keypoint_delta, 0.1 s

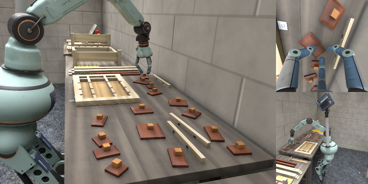R 62 316 1360, 14 99 8, 99 -13 -8, 35, tips 0 -25 147, 22 13 147, -22 13 147. Base. Camera 388, 1 32 95, 100 -4 0

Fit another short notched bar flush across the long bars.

R534501507505501490513494507t500500500i500500500m500500500 B500500500
